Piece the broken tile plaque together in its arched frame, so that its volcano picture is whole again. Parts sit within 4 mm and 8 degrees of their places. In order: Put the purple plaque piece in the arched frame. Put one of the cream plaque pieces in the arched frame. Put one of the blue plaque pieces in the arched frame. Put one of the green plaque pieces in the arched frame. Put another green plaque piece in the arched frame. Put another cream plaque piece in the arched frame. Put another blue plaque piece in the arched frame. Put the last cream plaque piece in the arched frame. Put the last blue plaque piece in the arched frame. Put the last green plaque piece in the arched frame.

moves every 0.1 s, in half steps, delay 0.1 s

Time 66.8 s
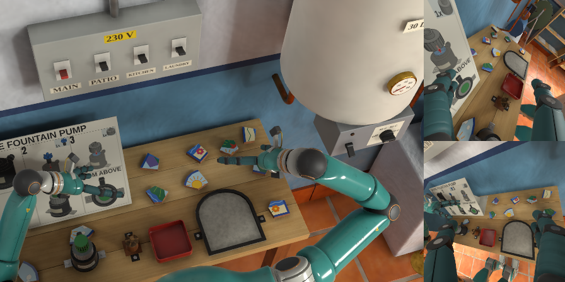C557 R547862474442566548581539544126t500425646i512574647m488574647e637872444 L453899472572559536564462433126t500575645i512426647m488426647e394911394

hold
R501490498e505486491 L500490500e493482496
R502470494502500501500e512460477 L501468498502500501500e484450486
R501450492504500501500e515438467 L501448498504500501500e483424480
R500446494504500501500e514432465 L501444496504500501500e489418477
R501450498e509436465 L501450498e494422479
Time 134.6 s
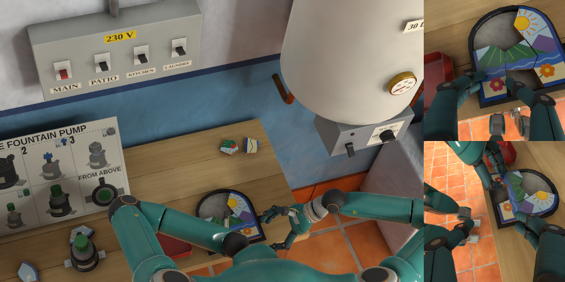C557 R573934452433574492488500599070t500456645i512543646m488544646e679870433 L536945455488586549599513502037t500527645i512477646m488468647e471887442

Lt500492498m500514497
L500502500t500498500m500504500e503492502
Lt500501500i500499500m500499500e505486508
L500502500497500501500t500502500i500497500m500498500
L500498500494500501500t500503500i500496500m500496500e504480509
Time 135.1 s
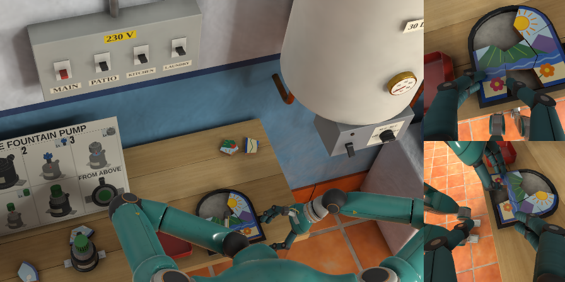C557 R573934452433574492488500599070t500456645i512543646m488544646e679870433 L536945455488586549599513502040t500529645i512477646m488467647e471885443

L499486502491500499500t500504500i500494500m500495500e504458517
L497470505488498500500t500513500i500484500m500487500e497444520
L480452509488496500500t500514500i500483500m500489500e479444511
L460438520493492500500m500494500e454442495
L429448531498488499500e428444476
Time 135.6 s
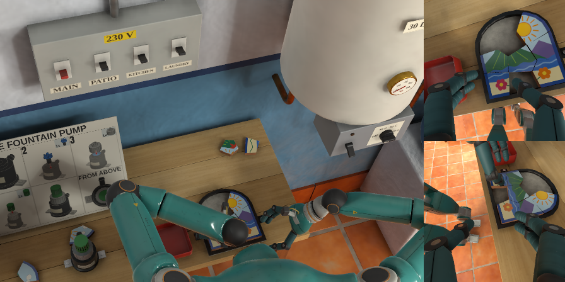C557 R573934452433574492489500599070t500456645i512543646m488544646e679870433 L533937456487590541599513503066t500542645i512461647m488456647e470874447

L403458543504486500500i500497500
L392474546509484501500
L390484549509484501500
L390492549506484501500
L388496548506484501500
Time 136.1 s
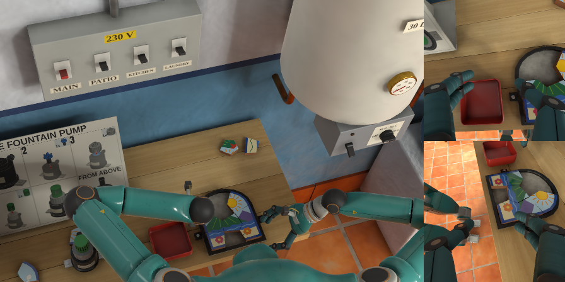C557 R573934452433574492489500599070t500456645i512543646m488544646e679870433 L505928468481588543598513518072t500545645i512457647m488455647e446861434

L387500543504482500500
L384500536502480501500
L380500527502480501500
L378500514502480501500
L379498498500480500500
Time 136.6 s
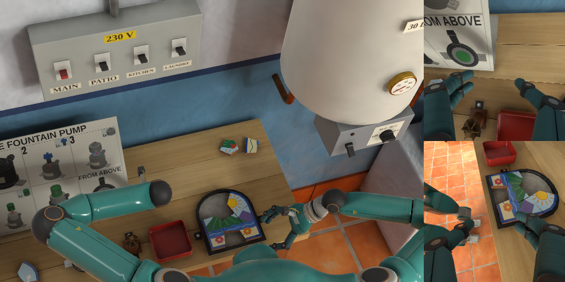C557 R573934452433574492489500599070t500456645i512543646m488544646e679870433 L472928478473587541593512536072t500545645i512457647m488455647e431853416

L379498482500480500500
L386500465500478500500
L389500451500478500500
L397498439500480500500
L401498427498480499500
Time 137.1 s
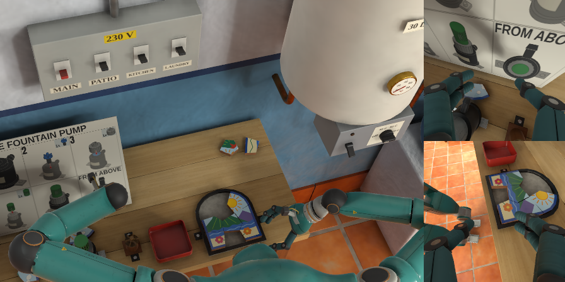C557 R573934452433574492489500599070t500456645i512543646m488544646e679870433 L440927468465587535584512553072t500545645i512457647m488455647e423844395

L408500420499482497500
L413502416500482500500
L417504414500482500500
L416508411498482499500
L416514411498482499500
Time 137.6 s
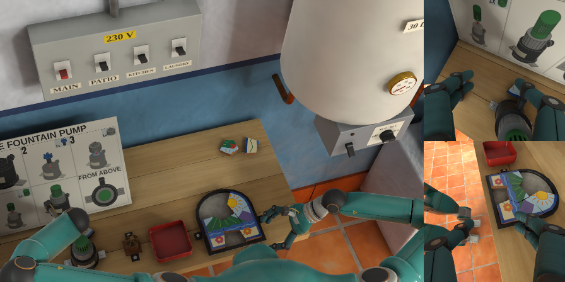C557 R573934452433574492489500599070t500456645i512543646m488544646e679870433 L415928445461588528573511567072t500545645i512457647m488455647e423831374

L419524417500484500500
L433536433500486500500
L453544450500490500500
L475540473500494500500
L490530489
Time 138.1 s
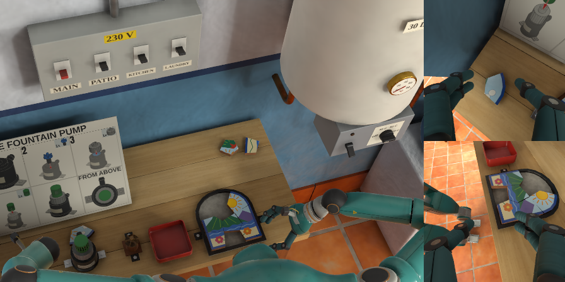C557 R573934452433574492489500599070t500456645i512543646m488544646e679870433 L397937426458588523564511576072t500545645i512457647m488455647e425826367

L498514499
hold
hold
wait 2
L510516499t500495500i500505500m500505500
L517530499501502498500t500488500i500512500m500512500
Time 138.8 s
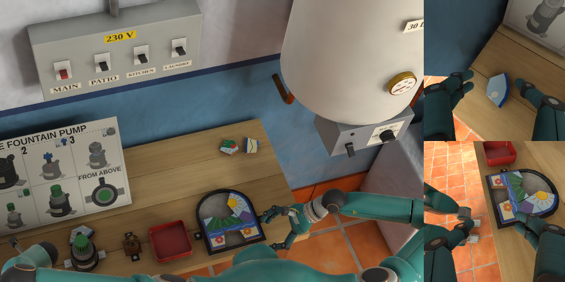C557 R573934452433574492488500599070t500456645i512543646m488544646e679870433 L397940426458588523564511576072t500545645i512457647m488455647e425827369

L514532499t500488500i500512500m500512500
L507524500t500488500i500512500m500512500
L503512499t500488500i500512500m500512500
L500504500t500488500i500512500m500512500
Lt500498499i500500499m500502499
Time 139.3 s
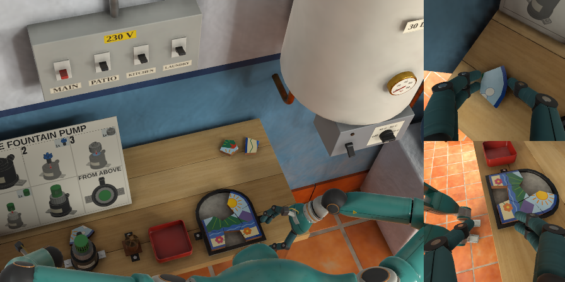C557 R573934452433574492489500599070t500456645i512543646m488544646e679870433 L400946425459588523565510576043t500530646i512471647m488469647e423831372

Lt500495498i500501499m500506498
Lt500489496i500504498m500510497
Li500506498m500511497
Lt500486496i500508498m500513497
Lt500487497
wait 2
L500496500
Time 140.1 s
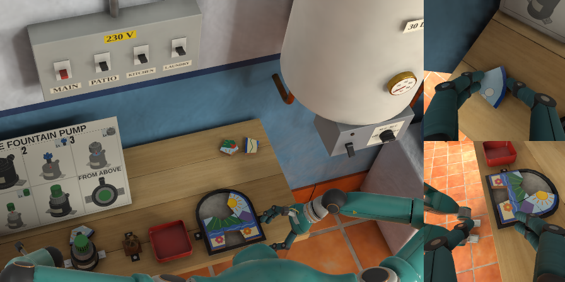C557 R573934452433574492488500599070t500456645i512543646m488544646e679870433 L400946425459588523565510576039t500529645i512475646m488469647e423832372

L500486500
L502472501
L502448504500502500500e512472470
L508424510500506500500
L526408523498518499500
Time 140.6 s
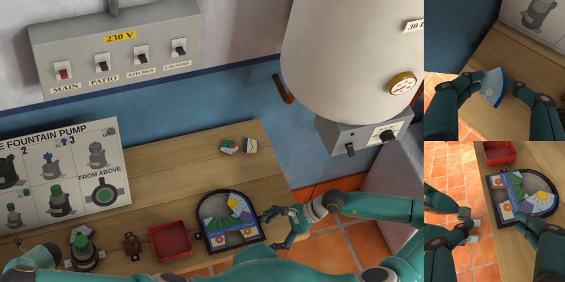C557 R573934452433574492488500599070t500456645i512543646m488544646e679870433 L400937426459588524566510575039t500529645i512475646m488469647e425828368

L541406540498532499500
L558422559500546500500
L571446572500554500500
L580468580500560500500
L583486582500564500500
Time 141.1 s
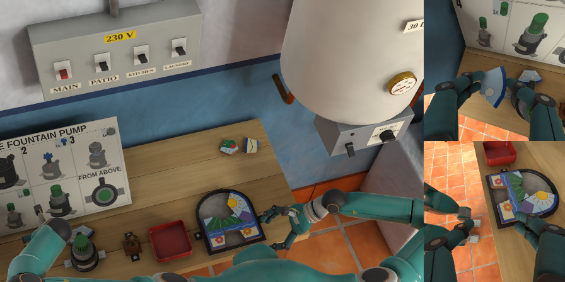C557 R573934452433574492489500599070t500456645i512543646m488544646e679870433 L415917441471588537589510545039t500529645i512475646m488469647e429819360

L586496581501566498500
L585500579501564498500
L589500574500564500500
L594500568500566500500
L596500562501564498500
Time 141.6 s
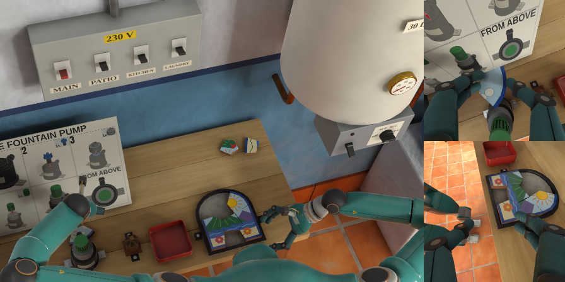C557 R573934452433574492488500599070t500456645i512543646m488544646e679870433 L440916463498588547598511485039t500529645i512475646m488469647e425827371

L600500559501564498500
L601500553500564500500
L606500549500566500500e502544577
L609500544501566498500e511542585
L611504541501564498500e517544586
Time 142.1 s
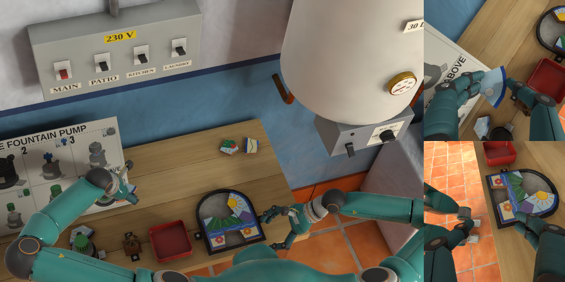C557 R573934452433574492489500599070t500456645i512543646m488544646e679870433 L470916479526588539571510430039t500529645i512475646m488469647e423840390

L611518538501562498500
L607534536501560498500
L593560532500552500500
L576580526502542501500
L549588516501528498500
